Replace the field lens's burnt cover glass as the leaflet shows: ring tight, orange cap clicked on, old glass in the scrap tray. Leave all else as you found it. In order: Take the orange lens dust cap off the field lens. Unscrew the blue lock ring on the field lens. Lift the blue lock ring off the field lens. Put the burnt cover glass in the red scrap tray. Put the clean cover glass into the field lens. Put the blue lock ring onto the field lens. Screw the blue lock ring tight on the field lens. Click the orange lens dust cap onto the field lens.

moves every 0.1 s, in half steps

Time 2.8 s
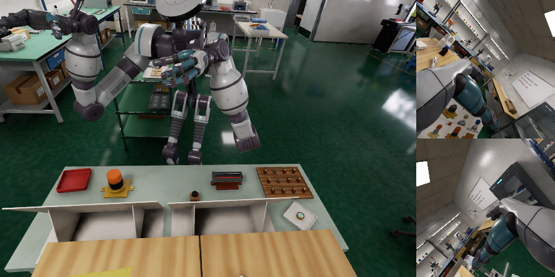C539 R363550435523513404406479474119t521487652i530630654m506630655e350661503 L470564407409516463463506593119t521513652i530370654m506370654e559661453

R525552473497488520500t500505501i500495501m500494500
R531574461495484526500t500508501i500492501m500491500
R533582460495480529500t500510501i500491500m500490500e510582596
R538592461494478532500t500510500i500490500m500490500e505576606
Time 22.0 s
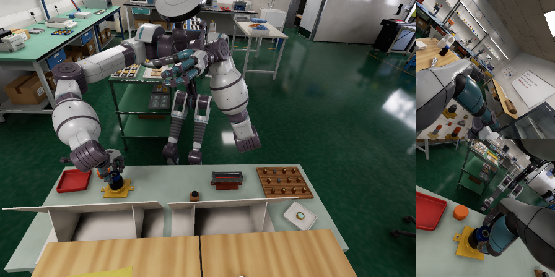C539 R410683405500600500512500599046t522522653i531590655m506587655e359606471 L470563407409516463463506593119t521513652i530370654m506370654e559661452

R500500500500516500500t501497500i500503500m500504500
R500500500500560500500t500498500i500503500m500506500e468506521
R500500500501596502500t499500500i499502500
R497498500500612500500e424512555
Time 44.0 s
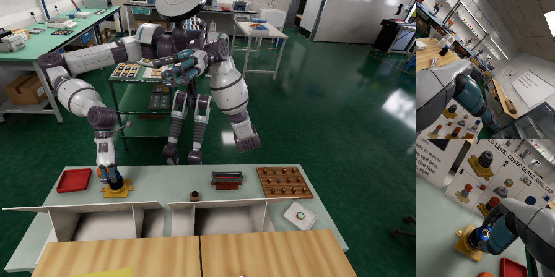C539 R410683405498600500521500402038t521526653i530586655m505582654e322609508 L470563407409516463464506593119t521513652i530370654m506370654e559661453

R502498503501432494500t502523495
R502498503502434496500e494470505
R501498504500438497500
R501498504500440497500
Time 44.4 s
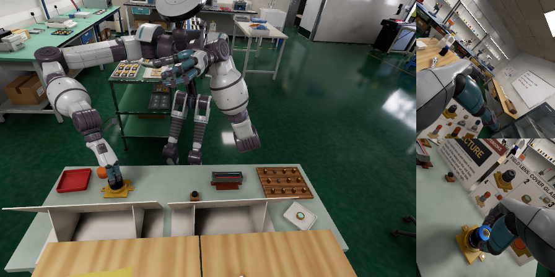C539 R410683405499600500559500419038t520526653i530586655m505583654e320603509 L470564406409516463463506593119t521513652i530370654m506370654e559661453

R501496504502442496500
R501496504503440498500e514506479
R502496503502436499500
R502496503502434499500e524520469
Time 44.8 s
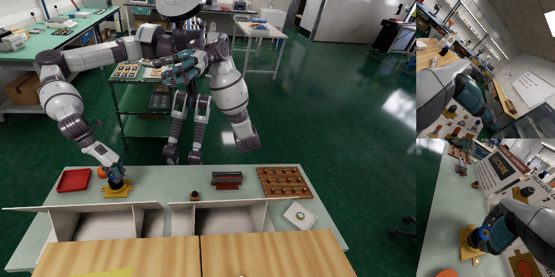C539 R410683405500600500590500457038t520526653i530586655m505583654e323605506 L470564406409516463463506593119t521513652i530370654m506370654e559661453

R501496504502432499500
R500496503502422499500e541522449
R500496503502408499500
R500494503500398500500e570512424
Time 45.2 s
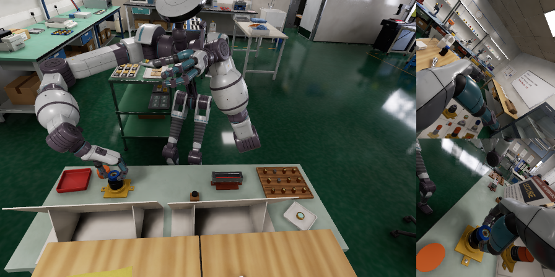C539 R410683405501600500599499517038t519526653i530586655m505583654e331611496 L470563407409516463463506593119t521513652i530370654m506370654e559661452

R500496503501392502500
R500496503501388502500e588492418
R498496501500386503500t504520496i499483496
R498496501500386503500t502509499i500492499m501497499e584478432
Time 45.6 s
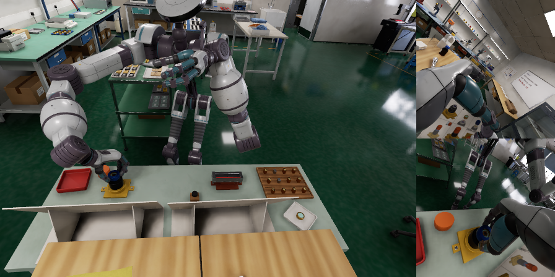C539 R411683405502600499555500584039t520526653i530586655m505583654e348611479 L470564406409516463463506593119t521513652i530370654m506370654e559661453

R498496501501388504500t499500500i501500500m500501500e577466442
R498496501501420504500t499500500i500501500e553464460
Rt500500499m500501500
R497500500501520504500i500501500m500501500e495486504
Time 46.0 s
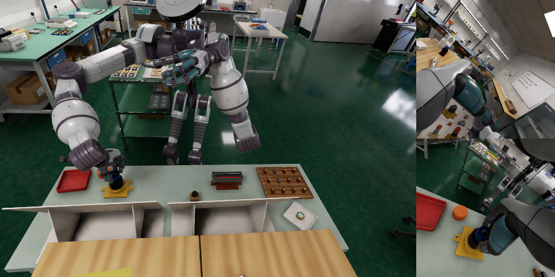C539 R410682406501600500512500599042t519524653i530588655m505584655e358606471 L470563407409516463463506593119t521513652i530370654m506370654e559661452

R497502500500564503500t500499500i500502500m500502500e470496517
R499500498501588502500t501496500i500506499m500506499
R498502501500596500500t502500501i500497500m501502500
R500500500500598500500t502506500i500493499m501500500
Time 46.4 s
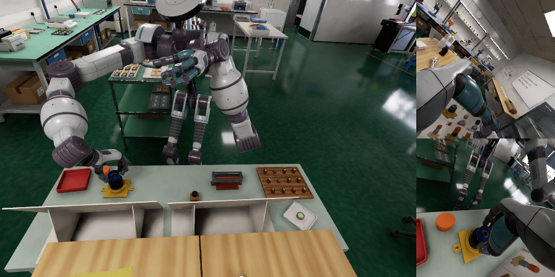C539 R410683405499600501562500578049t520521653i530591655m505589654e350607478 L470564407409516463464506593119t521513652i530370654m506370654e559661453

R500498500499596498500i500494499m501500500
R501498502499568496500t501506500i500498500e441506552
R500498500499532496500t501507499i499494499m500498499
Rt502515497i499488497m500494498
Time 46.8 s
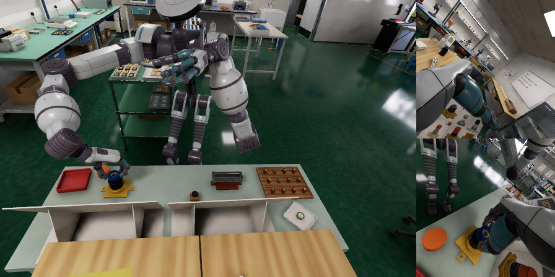C539 R410683405500600501592500540042t521525653i530587655m506587654e339608487 L470563407409516463464506593119t521513652i530370654m506370654e559661453

R502500499499500498500t503524495i499483496m500492498
R500500500499472498500
R500500500499436498500t502524495i499483496m500494499e549500458
R502500499500412500500t501524494
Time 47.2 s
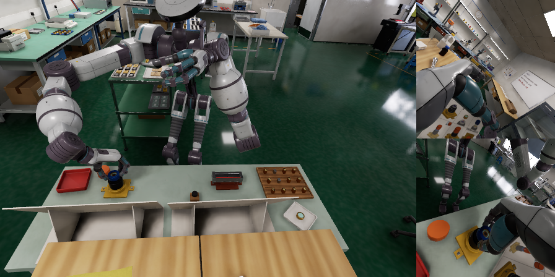C539 R410683405501600500581499559039t522526653i530586655m506586654e343609483 L470563407409516463463506593119t521514652i530370654m506370654e559661453

R502500499498406501500e573488440
R502500499500404503500
R501500502500406503500e562480456
R501498502500432503500
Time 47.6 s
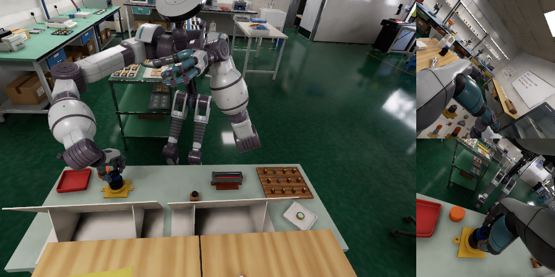C539 R410682405501600500518500598039t522526653i530586655m505585654e356606473 L470563407409516463463506593119t521513652i530370654m506370654e559661453

R503492500500470503500
hold
Rt500523495
R500498500501500502500t500516497i500487497m501496499
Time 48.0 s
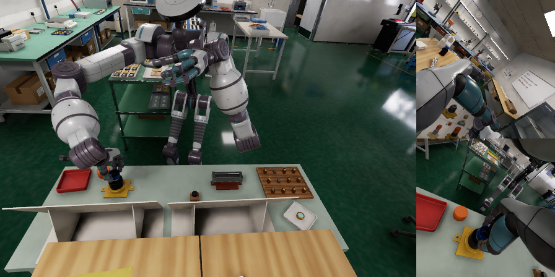C539 R410681405500600500512500599039t521526653i530586655m505586654e358605471 L470563407409516463463506593119t521513652i530370654m506370654e559661453

Rt500517497
hold
R500488500500504500500e497482500
R500468500500510500500e492460503
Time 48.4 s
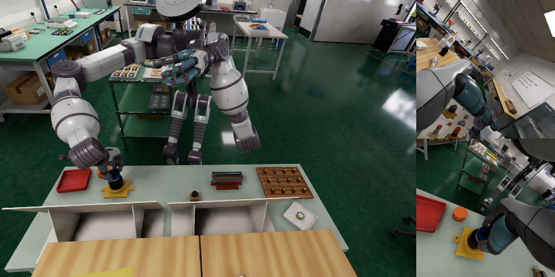C539 R410679405500600500514500599040t520526653i530586655m506586654e358604471 L470563407409516463463506593119t521513652i530370654m506370654e559661453

R505458504500520500500t501519496i500486497m500495498e488460504
R514464509500530500500t501517496i500488497e481476512
R529482518502536499500t501518496i499487497e478496514
R543494523502538499500t501520495i499486496m500494498e478504514
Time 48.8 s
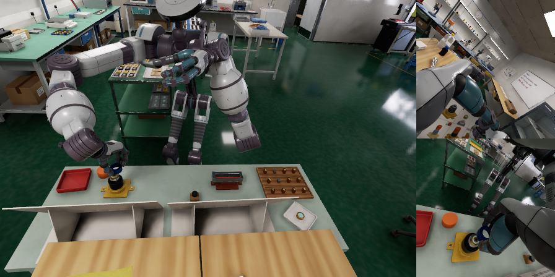C539 R414673408499600500535500594040t520526653i530586655m506586654e355598473 L470563407409516463464506593119t521513652i530370654m506370654e559661453

R552506529502538499500t502523495i499484496e478510514
R553506527500538500500t502524495m500493498
R551508527499538498500e473522521
R548514527500538497500e473530523
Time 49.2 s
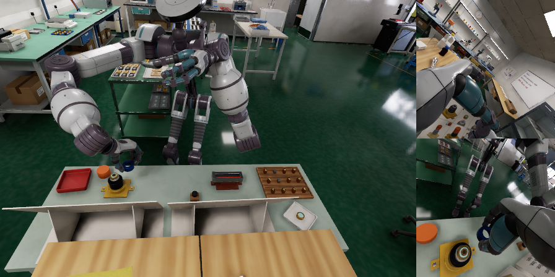C539 R426675414499600500559501580039t520526653i530586655m505586654e351600476 L470563407409516463464506593119t521513652i530370654m506370654e559661452

R542520526500540497500e473526523
R538524521500540497500e474518522
R533530517500538497500
R526536515499538498500
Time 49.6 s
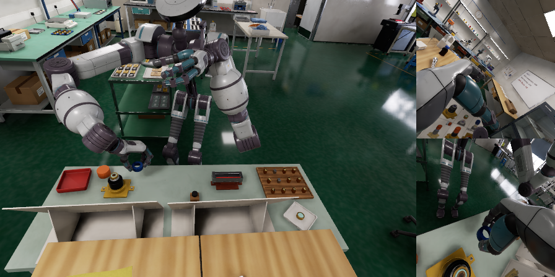C539 R433680418499600501580500560039t520526653i530586655m505586654e346604480 L470563407409516463464506593119t521513652i530370654m506370654e559661453

R521542512499538498500
R516546511500538497500e475520524
R510552507500538497500
R508558504499540498500
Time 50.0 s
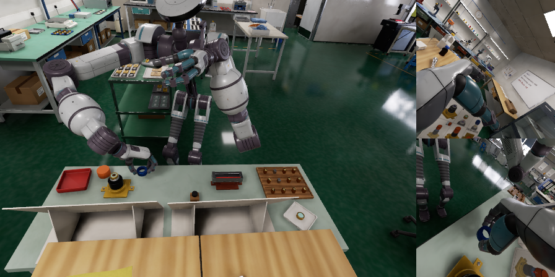C539 R437691420500600501593500536039t520526653i530586655m505586654e341608485 L470563407409516463464506593119t521513652i530370654m506370654e559661453

R504560502499538498500
R501558502499536498500e481520522
R498548501499526498500
R499534498t502522495i499485496m501494498
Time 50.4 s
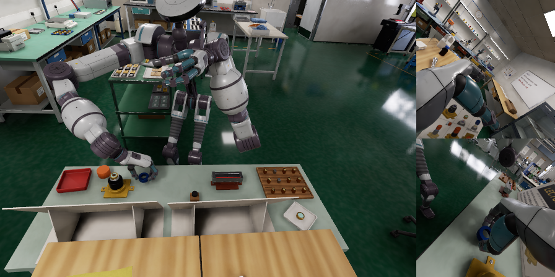C539 R437701420500600501599500515039t520526653i530586655m505586654e338613489 L470563407409516463464506593119t521513652i530370654m506370654e559661453

R500520500498504501500t501510498i500493498m500497499
R500508500t500499500i501500500m499500500
Ri500501500m500501500
hold
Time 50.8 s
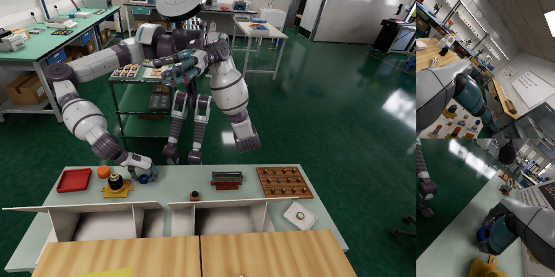C539 R437703420499600500599501514043t520524653i531588655m505587654e338614489 L470563407409516463463506593119t521513652i530370654m506370654e559661453

Rt500500499i499501500m500501500
Rt500499500i500502500m500502500
Rt500495500i500507500m500507500
Rt501492500i500510499m500509500
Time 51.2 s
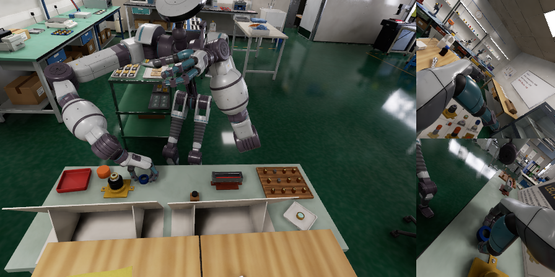C539 R437703420499600500599500514051t520521653i530593655m505592654e338614489 L470563407409516463463506593119t521513652i530370654m506370654e559661453

Rt501495500i500507500
Rt501499500
Rm501501500
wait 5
R500484500
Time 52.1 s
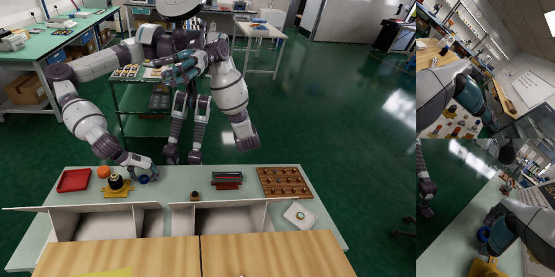C539 R437703420499600500599500514058t521518653i530598655m506597654e338614489 L470563407409516463463506593119t521513652i530370654m506370654e559661453

R500460500
R500438500497510500500e483462510
R500430503494522499500e470452523
R500424503492530499500e466442528
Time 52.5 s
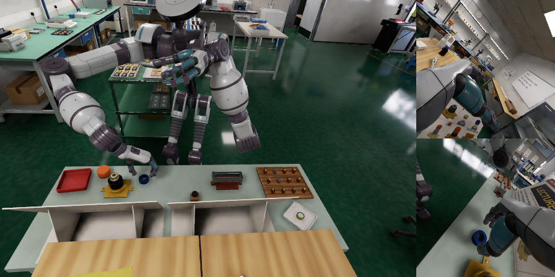C539 R437692419499600498600501506058t521519653i530598655m506597654e334607491 L470563407408516463464506593119t521513652i530370654m506370654e559661453

R501424504492532499500e467442530
R500428503493528500500e474444525
R500442503494524499500e482454519
R500464500494516499500
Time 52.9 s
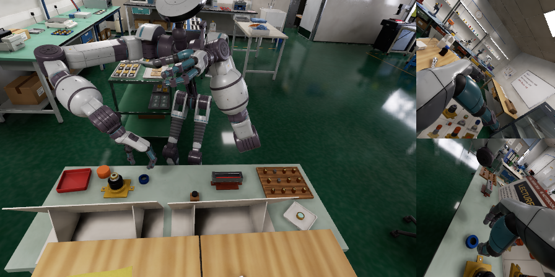C539 R437677420499600493599500485058t521519653i530598655m506597654e329595496 L470563407409516463464506593119t521514652i530370654m506370654e559661453

R500484500497506500500
R500498500
hold
hold
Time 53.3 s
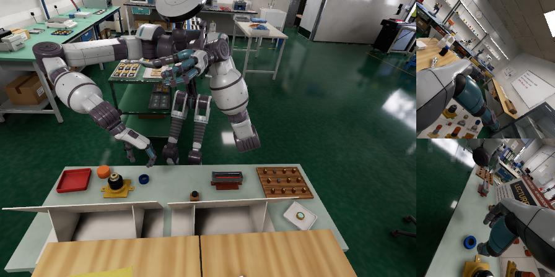C539 R437675420499600491598500483058t521519653i530598655m506597654e328594497 L470563407409516463463506593119t521513652i530370654m506370654e559661452

hold
hold
Rt500495501i498506501m500492497
Rt500485502i496517501m500474482
Rt500475500i493525499m501462460
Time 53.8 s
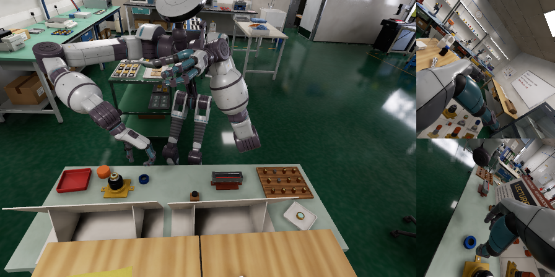C539 R437675420499600492598500483065t521508655i527610656m506577642e328594497 L470563407409516463463506593119t521513652i530370654m506370654e559661452

Rt501477498i494522497m502469452
Rt501483497i496514497m502485465
Rt500491498m501496483
Rm501498492
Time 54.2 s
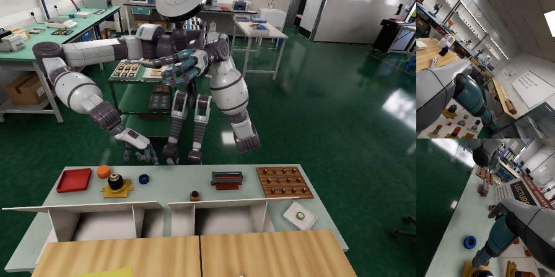C539 R437675420499600491598500483084t522487652i522629653m508554599e328594497 L470563407409516463463506593119t521513652i530370654m506370654e559661452

Rm500500494
hold
hold
Li498500500m500512500
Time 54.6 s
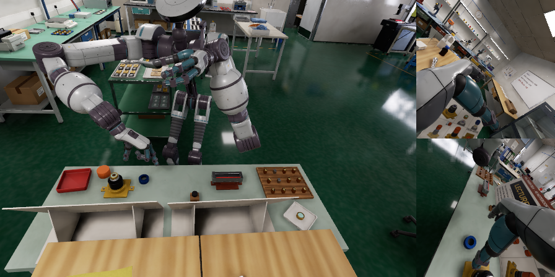C539 R437675420499600491598500483085t521486652i522629653m508554593e328594497 L470563407409516463463506593119t521514652i530370654m506370654e559661452

Li495500500m500542491
Li493500499m501566464
Li494500499m502557446
Lm501530456
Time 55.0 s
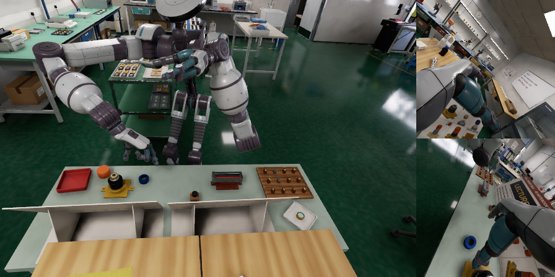C539 R437675420499600491598500483085t521486652i522629653m508554593e328594497 L470563407409516463463506593087t521514652i523371653m507442609e559661452

Lm501508475
Lm501502490
hold
hold
Lm500500499
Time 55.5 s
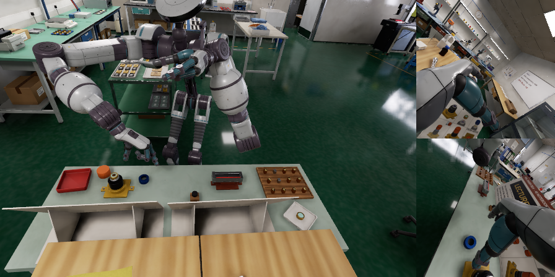C539 R437675420499600491598500483085t521486652i522629653m508554593e328594497 L470563407409516463463506593085t521514652i522371653m508446593e559661452

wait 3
R472498486491506502500t500506501 L508506494496496485500t500499500i500505501
R443496471484510505500t500509501i499496501 L516510488494494469500t500496501i500511502
R420494460475514507500t500511501i499493502e468484544 L519510486494492462500t500493501i500513501
R415496457470516507500t500511500i500491501e468482547 L518512487493494460500t500491501i500512501
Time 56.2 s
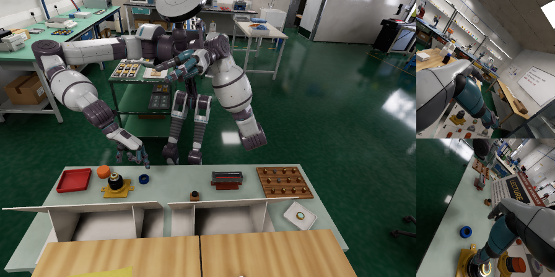C539 R429674415496599484598500478076t521493653i522626654m508554593e324592503 L472565405413528460462514591078t522511652i522379654m508446593e566654451

R417500457469518509500t500511500i500490500 L519514486493494460500t500490500i500511500
R427512463470518510500t500511500i500490500 L520516487495494461500t500490500i500511500
R451526475473518511500t500511500i500490500 L522514486497492462500t500490500i500511500
R476538488474516509500t500511500i500490500 L521514484495494461500t500489500i500510500
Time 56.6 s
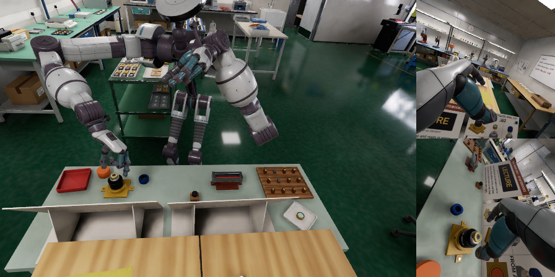C539 R411676406485592463593500464053t521509653i521612655m508554593e319592511 L478570401428551453464531588056t522497653i522396654m508446593e575644450

R496528498t500511500i500490500 L522516486495494461500t500489500i500510500
Rt500511500i500490500 L522518486498494461500t500489500i500511500
Rt500509500i500489500 L523516487498494461500t500489500i500504500
R501502502498500501500t500508500i500489500 L525518486498494461500t500489500i500504500
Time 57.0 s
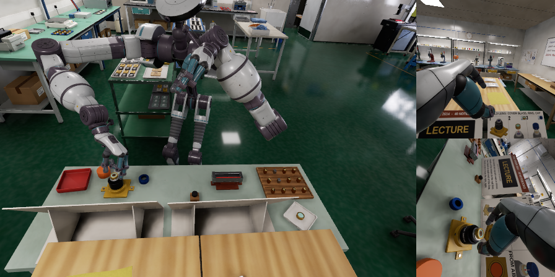C539 R410679405482589458592500461036t521521653i521600655m508554593e318595512 L482574398445566449470541586038t522485653i522407654m508446593e582634449

Rt500501500i500494500 L525520486498496461500t500499500i500503500
Rt500501500i500495500 L525520486498496461500t501490499i502515498m500500497e530458503
Rt500502500i501496500 L528520487498494461500t500499500i500501500m501500500
L529520488498494461500t499497500m500500501
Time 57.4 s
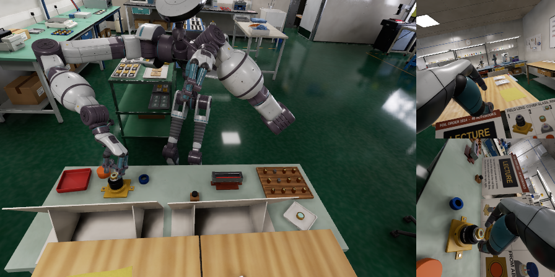C539 R411679405481588457592500461027t521525653i522590655m508554593e318595512 L490579395471579446481551584023t522474653i523416654m509446591e587626449

Rt500504499i500495499m500500499 L529522488501496462500
Rt500499500i500499500m500501500 L530524487501496462500t500499500
Rt500502500i500497500 L535526486503496460500t500499500
Rt501509499i501491499m500500497 L536528488503496460500
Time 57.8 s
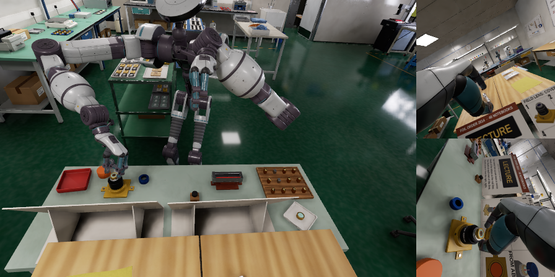C539 R410679405481588457592500461023t521527653i522588655m508555593e318595512 L497584392496584446493554584026t521475653i522410654m508446593e591620450

Rt500500501i500499500m500500501 L537528489504496462500
Ri499504500m500500501 L540530487504496462500
Rt499495501 L543532487505496461500e525476513
L546534488505496461500
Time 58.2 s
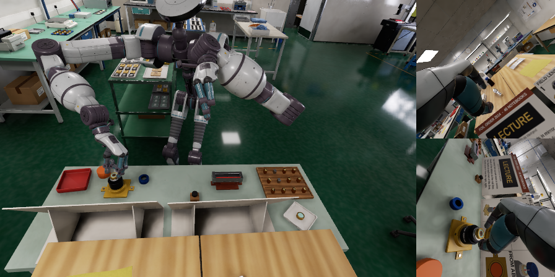C539 R410679405482588457592500461023t521528654i522588654m508555593e318595512 L507591390522583448506552585026t521474653i522410654m508446593e596616453

L550536490507496462500
L554538492509496463500
L560540493512498463500
L566544490512500463500
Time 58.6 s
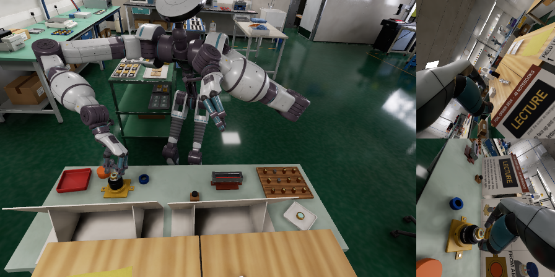C539 R410679405482588457592500461024t521527654i522589654m508555593e318595512 L518597388543577453516544588026t521474653i522410654m508446593e602613457

L572548493513500465500e547486542
R500500500 L579550495516500465500e552484549
L588552496520502467500e555484556
L592556498523504470500e558484564
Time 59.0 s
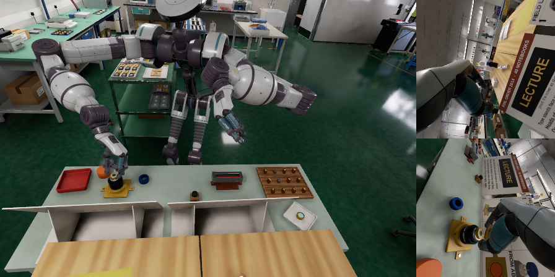C539 R410679405482588457592500461024t521527654i522589654m508555593e318595512 L535607387562568461526529592026t521474653i522410654m508446593e613610467

L596558500525506476500
L597556502524508482500
L596556505525510486500
L598558506526512491500
